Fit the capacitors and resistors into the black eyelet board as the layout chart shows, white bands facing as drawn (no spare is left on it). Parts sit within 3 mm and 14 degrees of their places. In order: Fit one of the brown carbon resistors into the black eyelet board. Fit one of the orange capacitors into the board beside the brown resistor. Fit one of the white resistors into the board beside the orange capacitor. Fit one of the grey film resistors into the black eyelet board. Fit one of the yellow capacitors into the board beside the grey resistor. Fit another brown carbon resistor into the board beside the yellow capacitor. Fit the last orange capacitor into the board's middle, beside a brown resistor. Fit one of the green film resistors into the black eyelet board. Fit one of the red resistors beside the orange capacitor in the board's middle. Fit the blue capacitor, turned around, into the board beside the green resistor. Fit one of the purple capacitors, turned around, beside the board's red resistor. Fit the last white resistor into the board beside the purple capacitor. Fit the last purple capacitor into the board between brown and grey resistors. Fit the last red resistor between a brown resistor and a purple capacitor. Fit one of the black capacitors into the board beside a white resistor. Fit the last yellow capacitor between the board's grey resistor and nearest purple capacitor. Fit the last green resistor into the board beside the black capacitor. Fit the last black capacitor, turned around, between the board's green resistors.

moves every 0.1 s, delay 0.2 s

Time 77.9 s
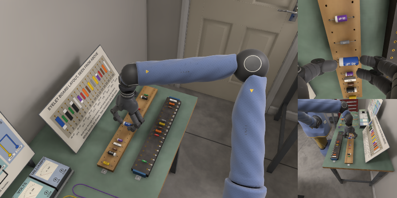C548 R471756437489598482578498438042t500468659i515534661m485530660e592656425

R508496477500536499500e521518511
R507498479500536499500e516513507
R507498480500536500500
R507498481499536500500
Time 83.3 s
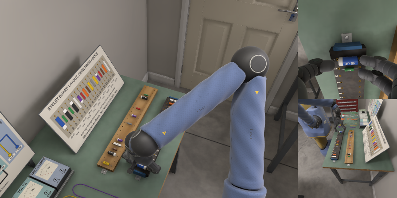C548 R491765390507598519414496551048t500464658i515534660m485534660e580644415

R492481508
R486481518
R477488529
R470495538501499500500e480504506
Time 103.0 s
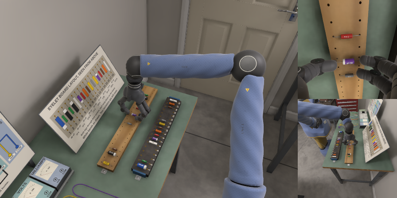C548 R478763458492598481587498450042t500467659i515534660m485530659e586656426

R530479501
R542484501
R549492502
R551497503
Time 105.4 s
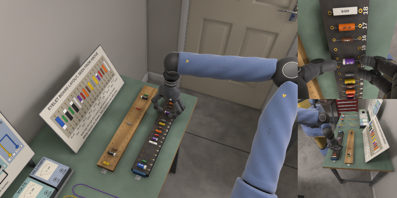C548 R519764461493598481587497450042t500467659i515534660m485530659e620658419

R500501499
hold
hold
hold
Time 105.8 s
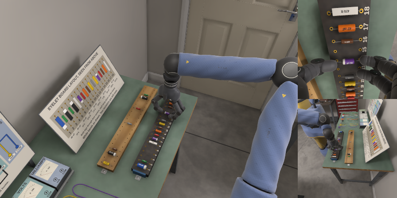C548 R519766462492598481587497450042t500467659i515534660m485530659e620659419

Rt500502500i500497499
Rt500501500i500499500
Rt500498500i500502501m500502500
Rt500497500i500503503m500503500
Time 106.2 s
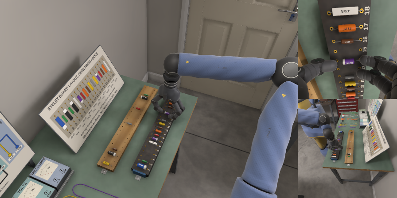C548 R519766461492598481587497450042t500467659i515534660m485530659e620659419

Rt500496500i500503502m500503500
Rt500498500i500501501m500502500
Ri500501500
Rm500501500
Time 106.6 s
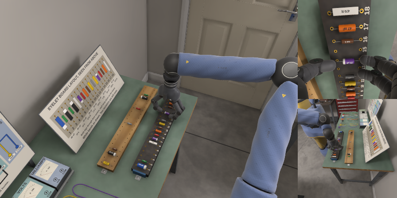C548 R519766461493598481587497450047t500464659i515534661m485533660e620659419

Ri500502500
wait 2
R500493499
R499487499
R492481500i500499499
R483479503
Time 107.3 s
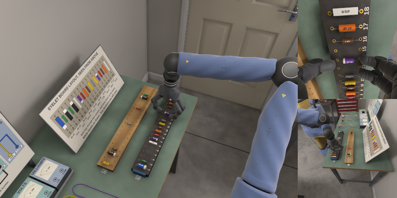C548 R519763462492598481587497450048t500464659i515536661m485534660e620657418

R470485506
R458492509
R453496510
R453498510
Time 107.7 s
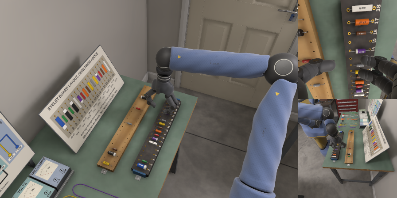C548 R506757464493598481587497450048t500464659i515535660m485534660e606653419

R456503509
R460508509
R473514506
R487518502
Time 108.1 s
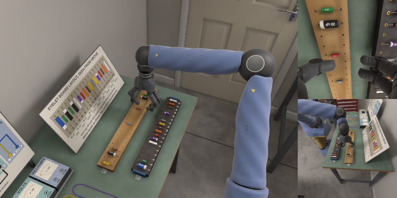C548 R486759469494598481587496451048t500464659i515535660m485534660e586652423

R496514500
R500507499
R501503499
R500502499
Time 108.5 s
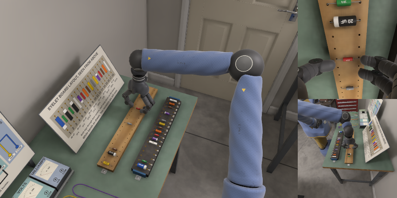C548 R483766470493598481587497450048t500464659i515535660m485534660e584656426

R500502499
hold
hold
Rt500504500i500496500m500497501
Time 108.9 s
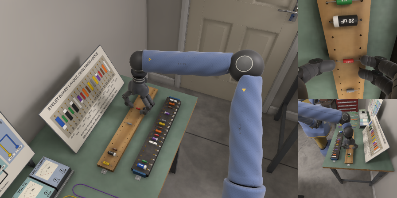C548 R482767470493598481587497450048t500464659i515535660m485534660e584657426

Rt500501500i500498500m500499500
Rt500502499i500497499m500498499
Rt500503498i500496499m500497499
Rt500504499
hold
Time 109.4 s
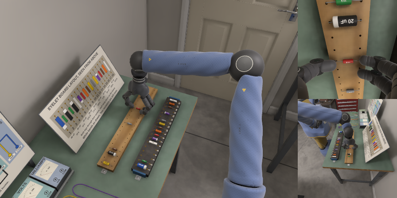C548 R483767470493598481587497450043t500467658i515533660m485532659e584657426

hold
R501496499
R501494499
R500490499i500495499m500499500
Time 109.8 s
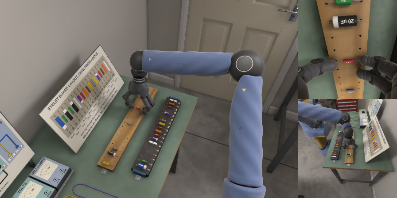C548 R483767470493598481587497450042t500467659i515533660m485530659e584656426

R501487499
R503483498
R507480498
R520479497
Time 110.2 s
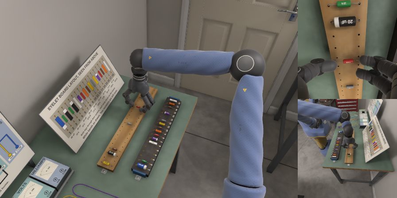C548 R483762470492598481587497450041t500467659i515533660m485529659e585654424

R533481496
R543487495
R548494494t500502499
R549498494
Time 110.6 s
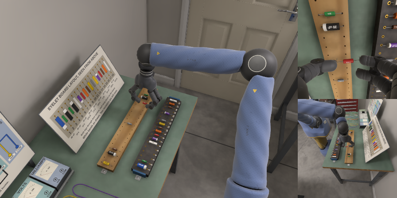C548 R493755469492598481587498450041t500467659i515533660m485529659e592651421

R548501494e538507495
R541506494e533509498
R532511496i500496499e523509499
R519512498e512507502
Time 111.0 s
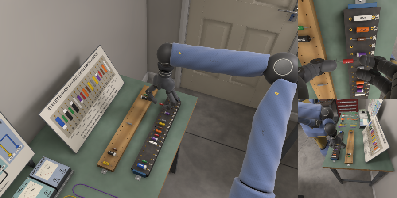C548 R516756467491598481587498450041t500467659i515533660m485529659e615654417

R508512498e504507505
R502507498e499504505
Re498502503
hold
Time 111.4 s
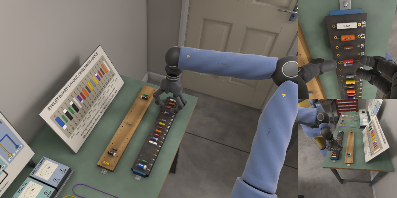C548 R521761467492598481587497450041t500467659i515533660m485529659e619656417

R501498499
Rm500501501
R501501499500501499500
R501503499499502498500
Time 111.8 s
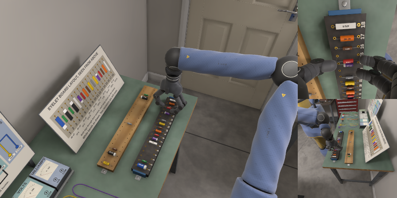C548 R522761467492598481587497450042t500467659i515533660m485529659e619656417

R500503499
R500502499
R501502498
R501502498
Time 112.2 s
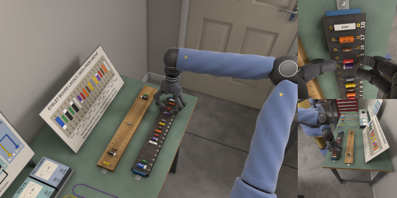C548 R522763467494598480586495449042t500467659i515533660m485530660e617656418

R500503499
R500503499
R500502499
R501501499
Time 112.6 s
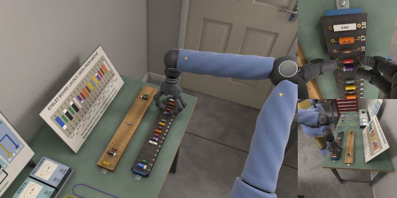C548 R522765467494598480586495449042t500467659i515533660m485530660e618657419

hold
hold
hold
Rt500501500i500498500
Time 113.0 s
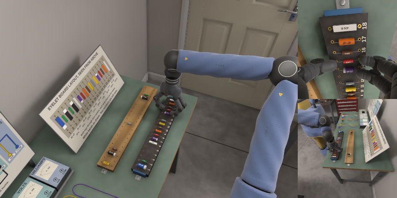C548 R522766467494598480586495449042t500467659i515533661m485530660e618658419

Rt500499500i500499500
Rt500498500i500502500m500502500
Rt500497500i500503502m500503500
Ri500502500m500504500
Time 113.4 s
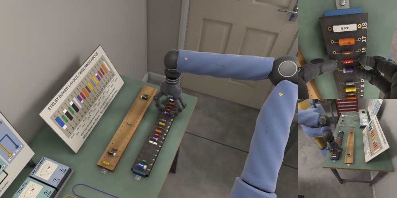C548 R522766467494598480586495449043t500466659i515533661m485530660e618658419

hold
R500499498m500502500
Ri500500499
hold
hold
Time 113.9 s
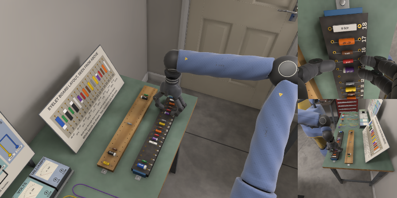C548 R522766467494598480586495449048t500464659i515535661m485534660e618658419

R500493499
R499486500
R493480503
R486479508
R474485517
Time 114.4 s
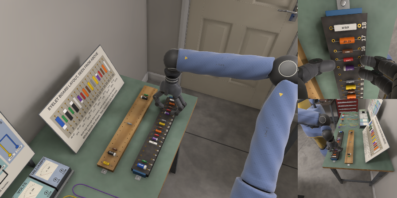C548 R521762467494598480586495449048t500464659i515535660m485534660e616655418

R465491524501499501500
R460496527
R460498527501499502500
R461502525
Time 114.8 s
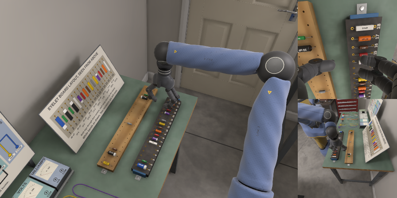C548 R508757476494598480586495450048t500464659i515535660m485534660e597652420

R466507522
R476512516
R488515508
R497512502501500502500
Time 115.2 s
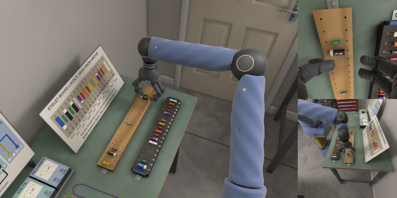C548 R492760487493598480587496451048t500464659i515535660m485534660e580654425

R500508499
R501504499
R500503499
hold
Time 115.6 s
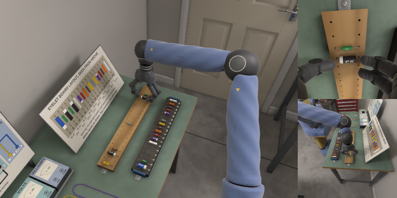C548 R490765488492598481587497451048t500464659i515535660m485534660e580657427

R501500499
hold
hold
hold
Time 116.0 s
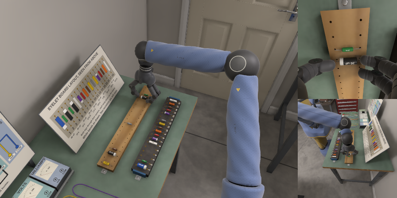C548 R490766488492598481587498451048t500464659i515535660m485534660e581658428

hold
Rt500502500i500498500m500498500
Rt500503500i500497500m500497500
Rt500501500i500499500m500499500
Rt500502499i500498499m500498499
Rt500502500i500499500m500500501
Rt500504499i500498500m500498500
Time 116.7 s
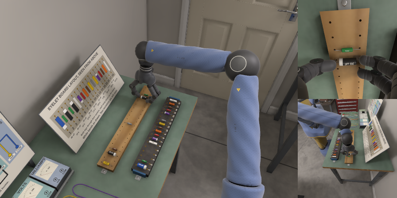C548 R490766488492598481587498451044t500466659i515533660m485532660e581658428

Rt500505499i500497499
Rm500498499
Ri500496499
R500497499
R500495499m500499500
R500492499
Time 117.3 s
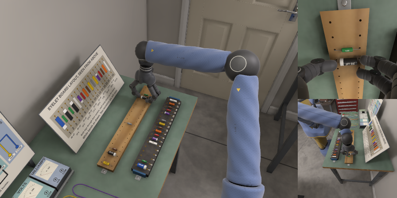C548 R490766488492598481587498451042t500468659i515534661m485530659e581657427

R500488499
R501484497
R501480494
R502478483
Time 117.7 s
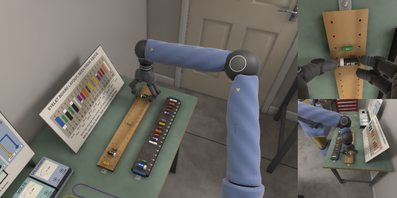C548 R490763489492598481587498451041t500468659i515534661m485529659e580655426

R504479467
R506484456
R506492450e529501497
R505497448e529506500
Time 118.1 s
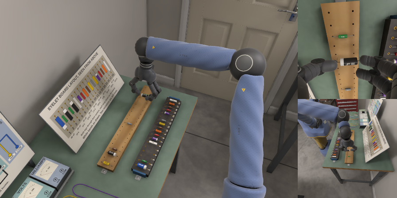C548 R491755479492598482587498450041t500468659i515534661m485529659e589651421

R506499448
R506498447
R506498446i500494498
R506499446
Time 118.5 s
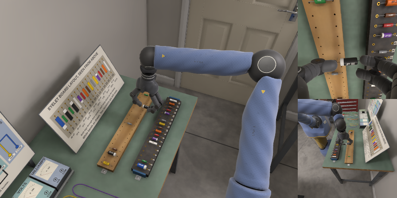C548 R494754456492598482587498450041t500468659i515534661m485529659e603652419

R506499447
R506499447
R506500447
R505503451
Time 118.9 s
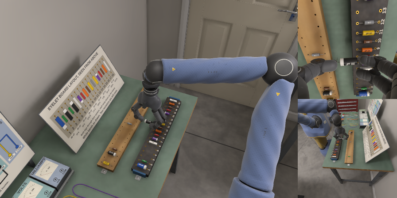C548 R496754433492598482587499450041t500468659i515534661m485529659e613655419

R504507458
R503512469
R502514484
R501511494
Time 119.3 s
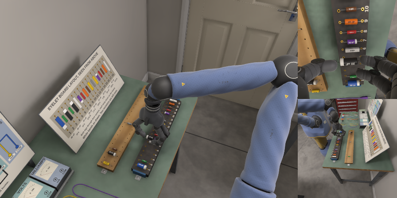C548 R498756414492598482587498450041t500468659i515534661m485529659e617658420

hold
hold
hold
hold
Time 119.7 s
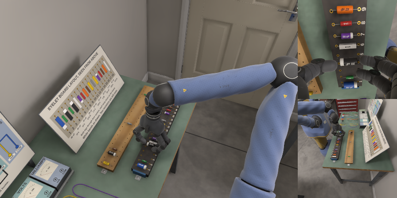C548 R499760411492598481587498450041t500468659i515534661m485529659e617660421

R500502499
R501504499500501500500
R501504499
R500502499
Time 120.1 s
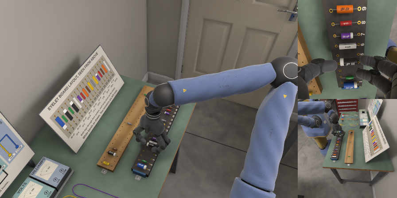C548 R499762411492598481587498450041t500468659i515534661m485529659e617661422

R500502499
R500503499
R501503499
R501503499
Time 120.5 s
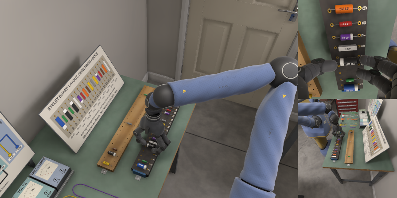C548 R499763411492598481586498450041t500468659i515534661m485529659e617661423

R501502499
R500501499
hold
hold
